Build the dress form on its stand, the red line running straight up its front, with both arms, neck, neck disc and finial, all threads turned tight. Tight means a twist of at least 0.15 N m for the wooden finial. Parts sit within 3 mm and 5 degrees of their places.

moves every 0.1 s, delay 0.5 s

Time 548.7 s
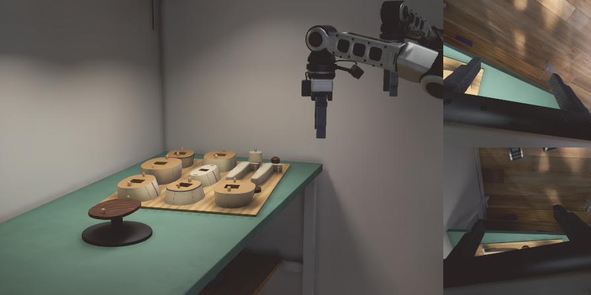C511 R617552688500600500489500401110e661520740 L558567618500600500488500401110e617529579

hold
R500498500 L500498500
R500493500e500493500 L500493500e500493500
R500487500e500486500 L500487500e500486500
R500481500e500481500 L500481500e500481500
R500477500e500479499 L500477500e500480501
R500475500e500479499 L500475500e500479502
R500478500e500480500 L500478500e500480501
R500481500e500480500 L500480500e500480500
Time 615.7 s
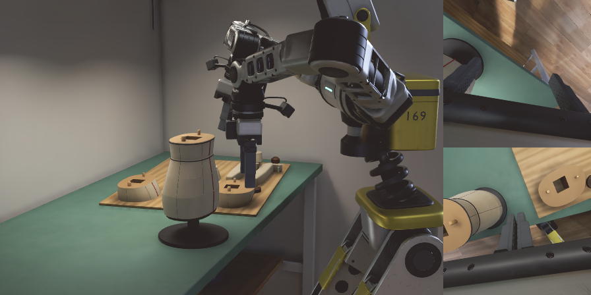C511 R502571646476596512542500591004e515515710 L514582569500600500504500400110e547511507

R506536535498492492500e531519528
R506535532498494493500e528515521
R504533527498495495500e523513515
R503526518499496496500
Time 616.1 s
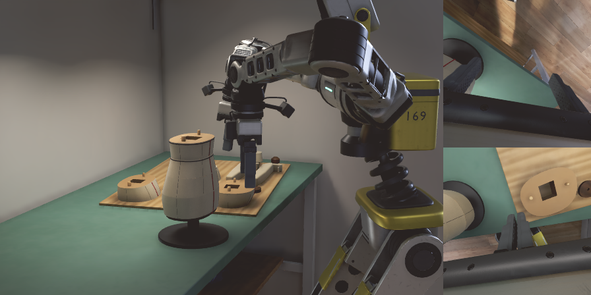C511 R505589664488599505530499595004e527531732 L514582569500600500504500400110e547511507

R502517509
R500509504500499500500
hold
R500500500
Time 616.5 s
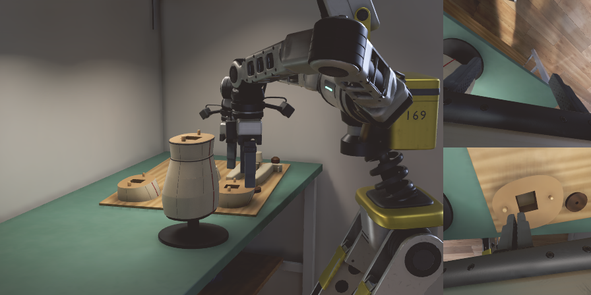C511 R507605678498600501521500598004e539538742 L514582569500600500504500400110e547511507

hold
hold
hold
hold
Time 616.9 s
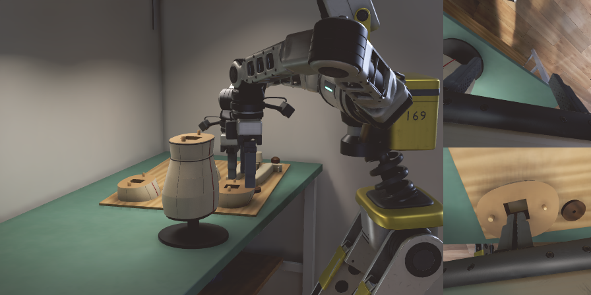C511 R508610680500600500518500598004e541540743 L514582569500600500504500400110e547511507

R499500499
hold
R499500500
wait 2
R500506501
R500513501
R500520501
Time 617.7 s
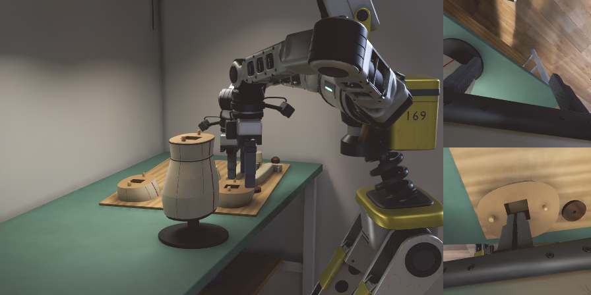C511 R507610680500600500518500598004e541540743 L514582569500600500504500400110e547511507

R500523500
R500520500
R500514500
R500507500500501500500
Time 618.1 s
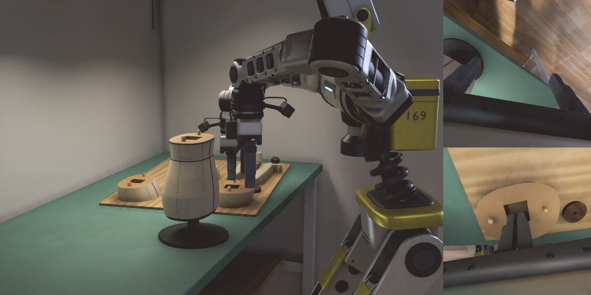C511 R507613681500600500518500598004e541541743 L514582569500600500504500400110e547511507

R500503500500501500524
R500500500
hold
R500498500
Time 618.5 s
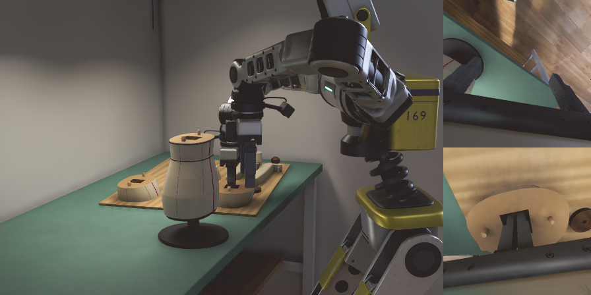C511 R507621681500600500518500598004e539544742 L514582569500600500504500400110e547511507

R500496500
R500491500
R500484500
R500470500
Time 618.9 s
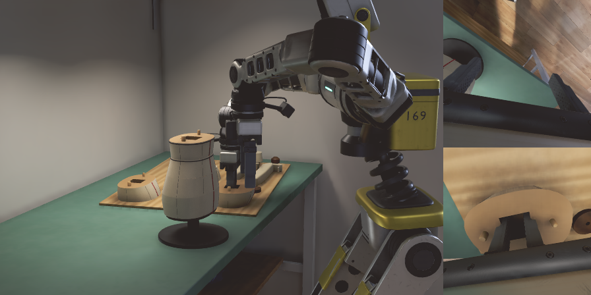C511 R507622681500600500519500598022e539545742 L514582569500600500504500400110e547511507

R500458499e505484503 Le500501500
R498453495e501482501
R497452491500501499500e494483495
R494453485500502499500e487482491
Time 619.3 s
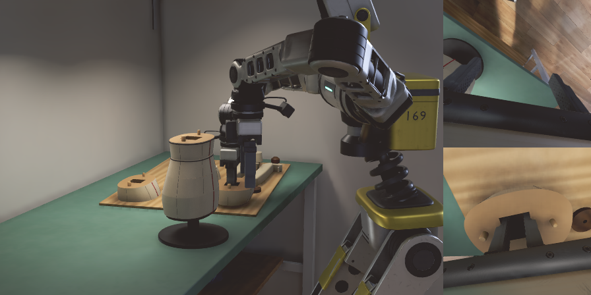C511 R507618681500600500519500598022e540543742 L514582569500600500504500400110e547511507

R492454480500503500500e482482487
R492455478500503500500e480479483
R492455478500503500500
R492455478500503500500
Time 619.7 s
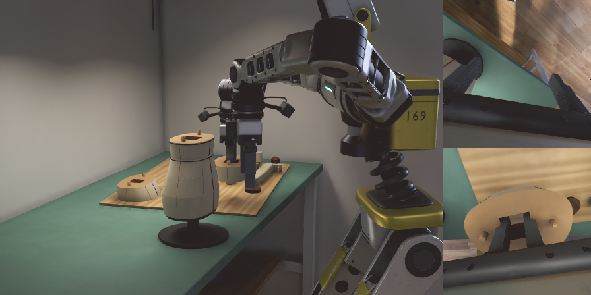C511 R507598679500600500520500598022e540536742 L514582569500600500504500400110e547511507

R492456477500503500500
R491460475500504500500
R489466472500504500500
R486478465500503500500
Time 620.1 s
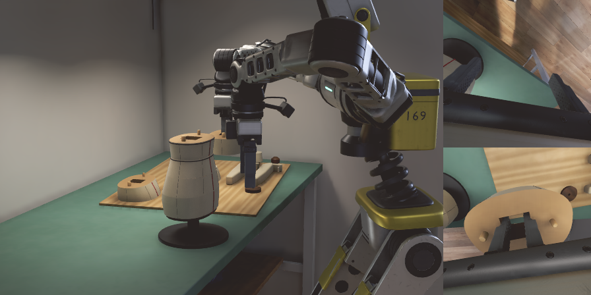C511 R504580671500600500523500597022e534530738 L514582569500600500504500400110e547511507

R484490458500503500500e478484462
R483497454500503500500
R483499453500503500500
R482500452499503500500
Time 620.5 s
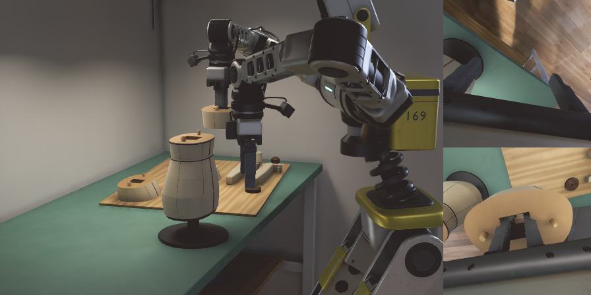C511 R499560658500600500529500596022e524518725 L514582569500600500504500400110e547511507

R482500453499503501500
R483501455500503501500
R485502459
R489504471499502500500
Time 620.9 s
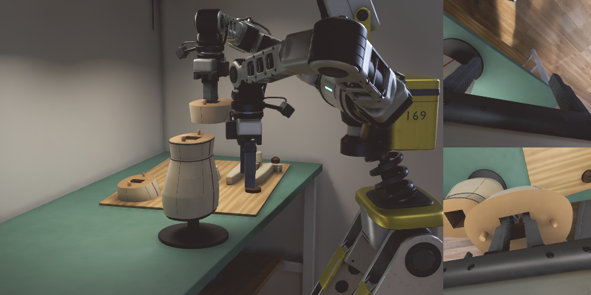C511 R492557639501600501534499594022e514512706 L514582569500600500504500400110e547511507

R493504484
R496502493
R499500498500500501500
hold
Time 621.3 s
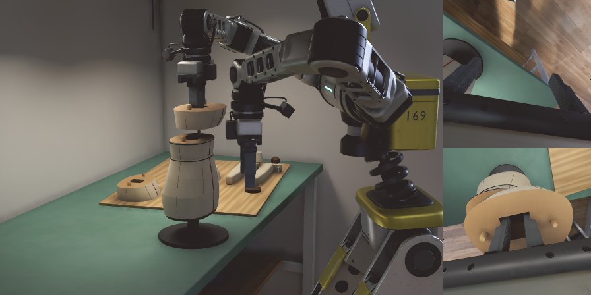C511 R485558619501600501537499593022e509512686 L514582569500600500504500400110e547511507

hold
hold
hold
hold
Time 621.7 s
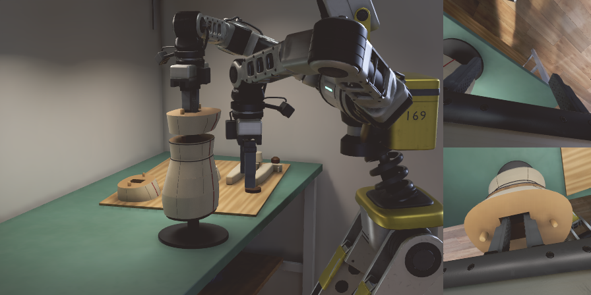C511 R483559614501600500539500592022e508513681 L514582569500600500504500400110e547511507

R500502500
R499504500
R499504500
R500503500
R500502499
R500501499
R501501499
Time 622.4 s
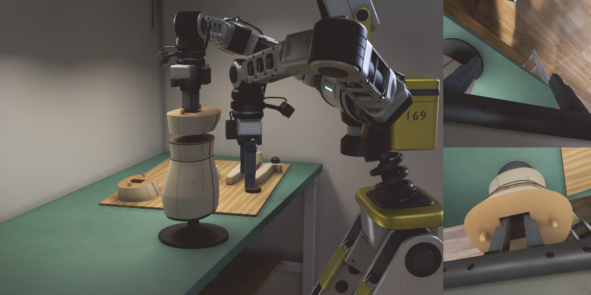C511 R483559614500600500539500592022e508513682 L514582569500600500504500400110e547511507

R502501500
R501501501
R500502502
R500502502500500499500
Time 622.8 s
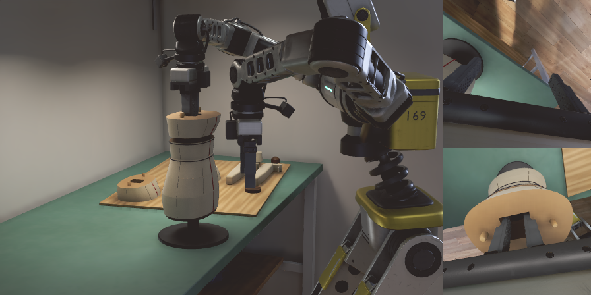C511 R482561614500600500539500592022e508513681 L514582569500600500504500400110e547511507

R498501500
R499502500
R500504499
R501505499
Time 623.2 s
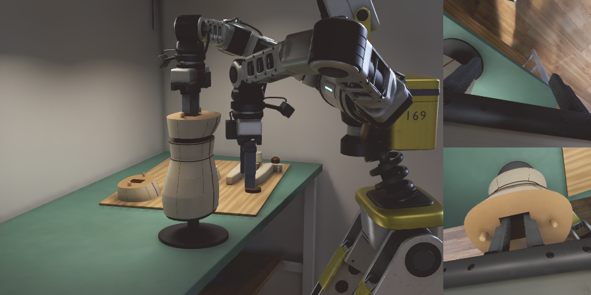C511 R483561614500600500539500592022e508513682 L514582569500600500504500400110e547511507

R501505500
R500503500
R500503500
hold
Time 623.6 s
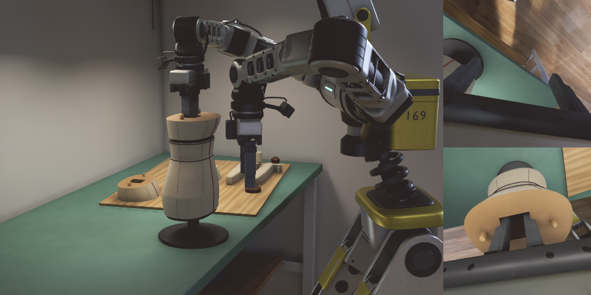C511 R483562615501600500539500592022e507514682 L514582569500600500504500400110e547511507

hold
hold
hold
R500503500500500499485
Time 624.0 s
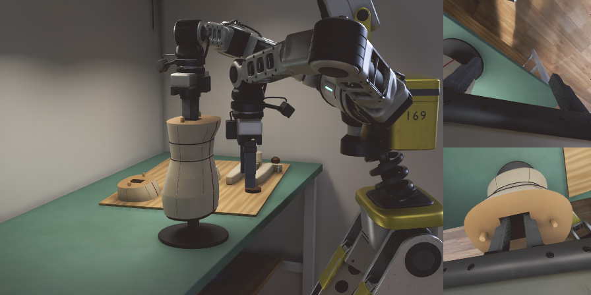C511 R483563614500600500539500592022e507515682 L514582569500600500504500400110e547511507

hold
R500501500
R500498500
hold
R500496500
R500491500
R499484501
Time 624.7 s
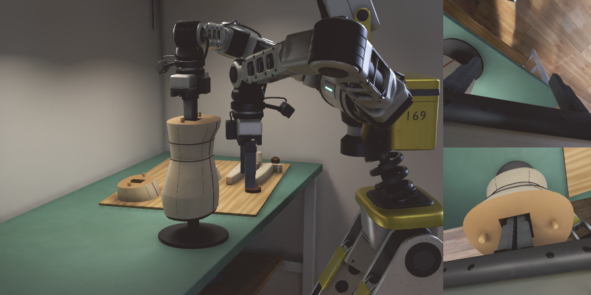C511 R483564614501600500539499592004e507515682 L514582569500600500504500400110e547511507

R499477502
R495477510500500501500
R489481521500499502500
R482489534501498502500
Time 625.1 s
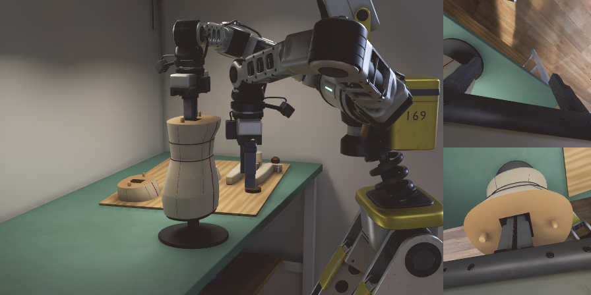C511 R483563614501600500539500592004e507514682 L514582569500600500504500400110e547511507

R477496543501498502500
R476503546501498502500
R476508546501498503500
R477517543501498503500
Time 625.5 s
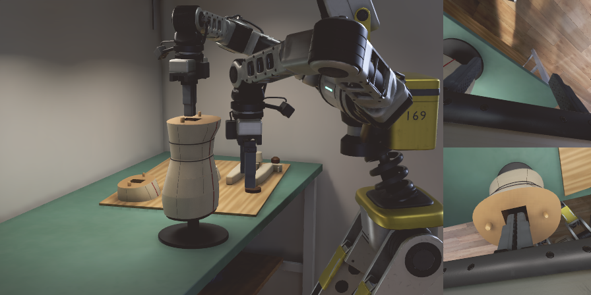C511 R481553617500600500539500592004e509510684 L514582569500600500504500400110e547511507

R479526540501499503500
R480531538502499503500
R480533537501498503500
R480534536501498503500e505514520
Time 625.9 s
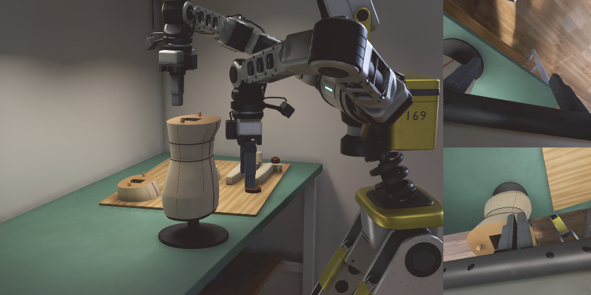C511 R471552636496600501536500593004e511513697 L514582569500600500504500400110e547511507

R480535537501498503500
R480534537501498503500
R480534538501498503500
R480534537501498503500
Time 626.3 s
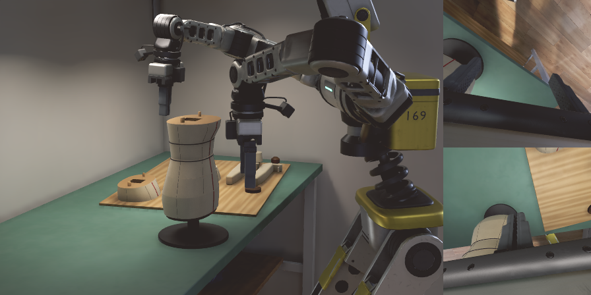C511 R462564654492600503533500594004e512520709 L514582569500600500504500400110e547511507

R481534537501498503500
R481534537501499503500
R480533537501498503500
R481533535501498503500
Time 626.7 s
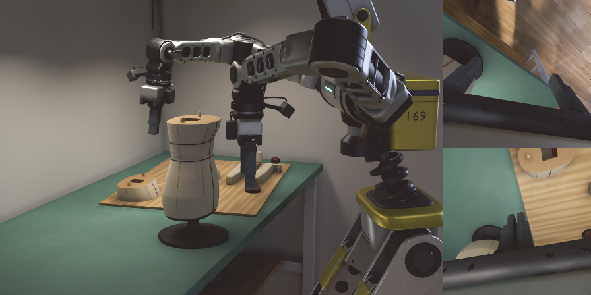C511 R453579670488599504530500595004e515527716 L514582569500600500504500400110e547511507

R483534531501499503500
R488529522501499502500
R493521512
R497511505
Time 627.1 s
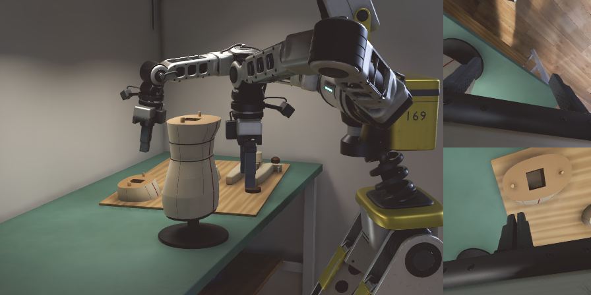C511 R444595687483599505528500596004e516535720 L514582569500600500504500400110e547511507

R500504501
hold
R500500500
hold
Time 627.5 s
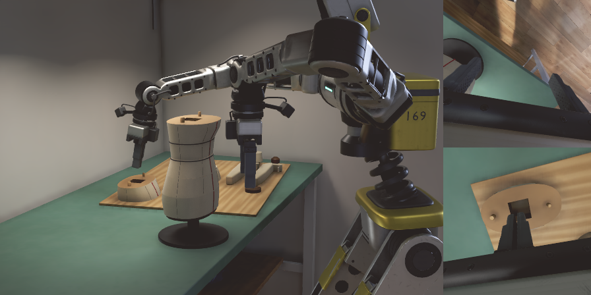C511 R438608699481598505525500597004e516542720 L514582569500600500504500400110e547511507

hold
R500504499
R501510499
R501517499
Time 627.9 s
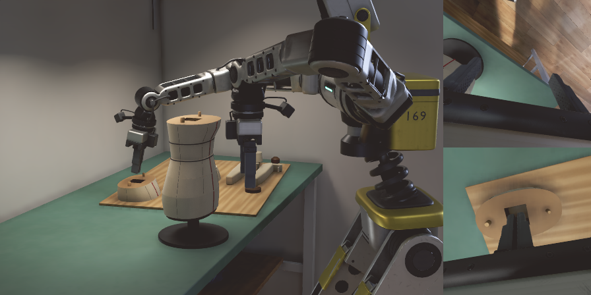C511 R438610700480598505525500597004e516542720 L514582569500600500504500400110e547511507

R500522499
R500521500
R500516500
R500510500
R500504500500500501525
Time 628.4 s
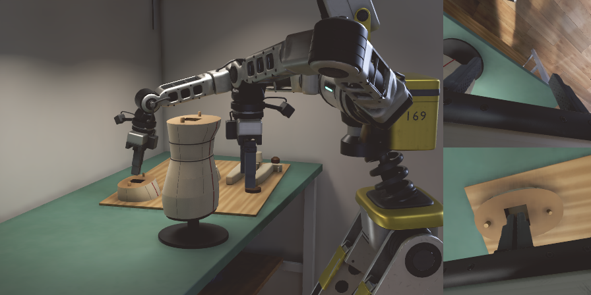C511 R438613699480598505525500597004e515544719 L514582569500600500504500400110e547511507

R500501500
hold
R500499500
R500498500
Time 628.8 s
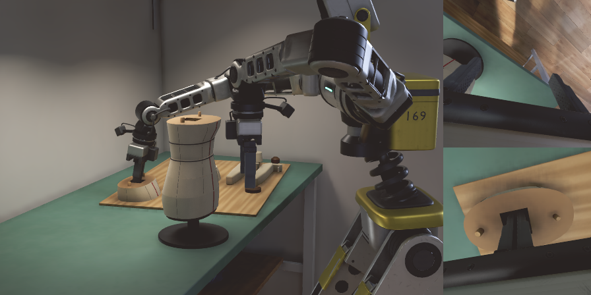C511 R438621699480598505526500597004e515547718 L514582569500600500504500400110e547511507

R500493500
R500486499
R500473499
R500459499
R503451494e504474505
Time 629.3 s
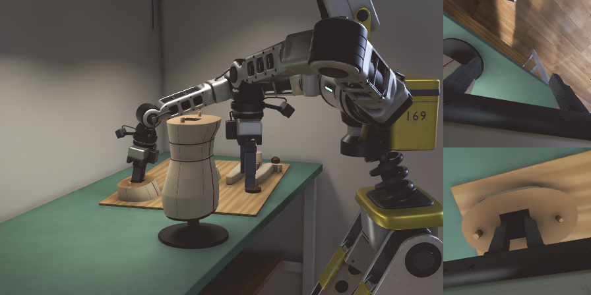C511 R438622699480598506525500597022e515548718 L514582569500600500504500400110e547511507

R507451487500501500500
R512454479
R515457472500502499500
R517459468
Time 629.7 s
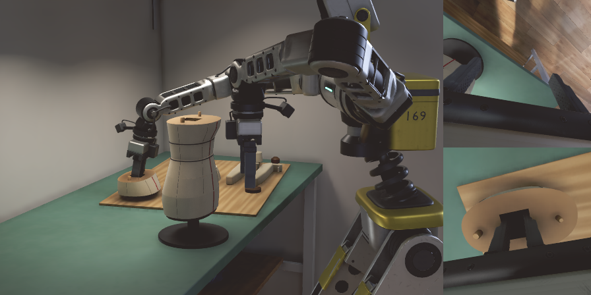C511 R438613699479598505525500597022e516543720 L514582569500600500504500400110e547511507

R517459466500501500500
R517459467500502500500
R517459467
R517459467500502500500
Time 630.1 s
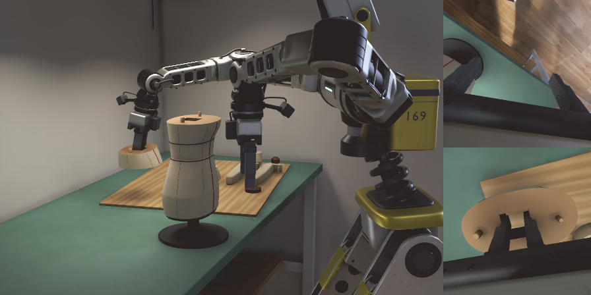C511 R441594693479598506526500596022e517534722 L514582569500600500504500400110e547511507

R518459467
R518459467499502499500e498476482
R517460467
R518467465500502500500
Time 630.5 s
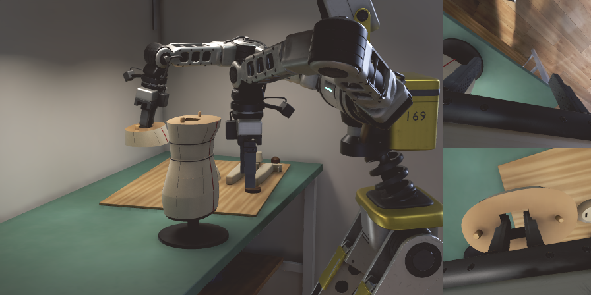C511 R448576679480598506529500596022e517526719 L514582569500600500504500400110e547511507

R521476461
R523486457500502500500
R524494453
R525499452500502500500
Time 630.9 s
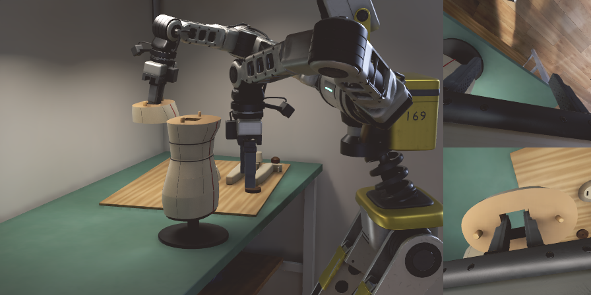C511 R456558665480598506532500595022e516516713 L514582569500600500504500400110e547511507

R526500451
R525500453500501500500
R524501455500502500500
R519502464
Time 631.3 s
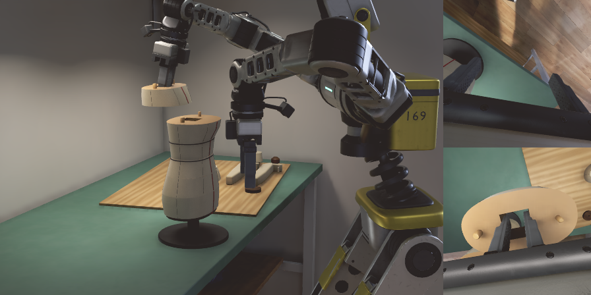C511 R467547645480598507535500594022e514508699 L514582569500600500504500400110e547511507

R512502477
R506501489
hold
hold
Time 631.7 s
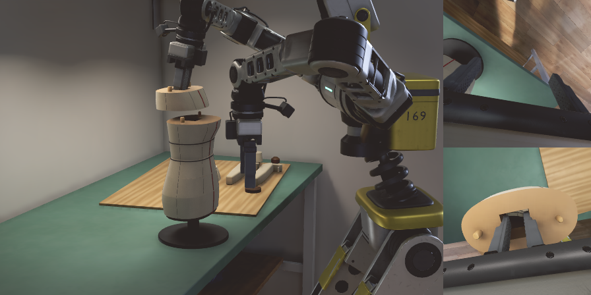C511 R478547624480598508537500593022e512505684 L514582569500600500504500400110e547511507

hold
hold
R500502500
R499504500500500499500
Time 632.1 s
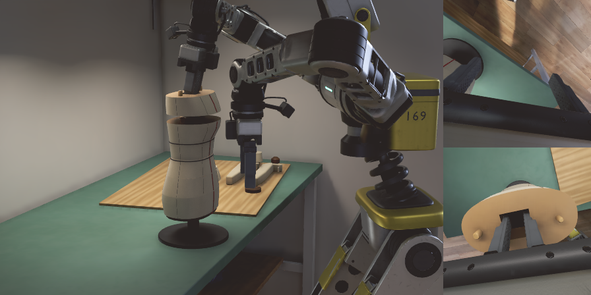C511 R482548615480598508538500592022e512504679 L514582569500600500504500400110e547511507

R499504500
R500503500
R500502499
hold
R501501499
